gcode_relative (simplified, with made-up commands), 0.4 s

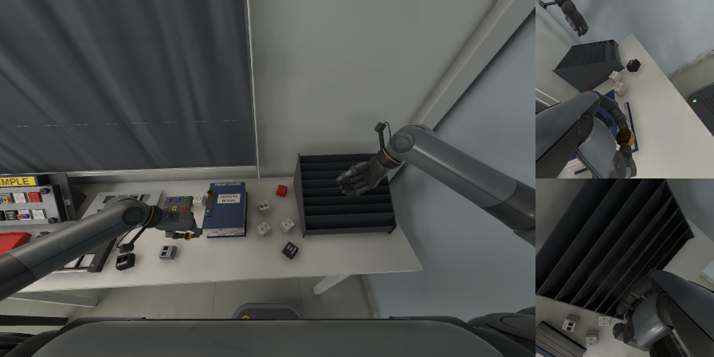R 500 -250 253, -3 87 -50, 2 -50 -87, 13, tips 17 32 123, 25 62 125, 6 61 125, -14 62 121. L 369 271 119, -1 0 -100, -26 97 1, 9, tips 17 -28 108, 25 -62 109, 6 -44 65, -13 -41 57. Base. Head 0 50. Camera 126 0 722, 64 0 -77, 0 -100 0

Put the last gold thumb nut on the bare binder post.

T1 G91 G1 X0.0 Y0.0 Z0.0 A0.0 B0.0 C0.0 S13.5
T2 G91 G1 X82.1 Y-29.8 Z6.2 A-0.1 B-0.1 C-3.5 S0.0
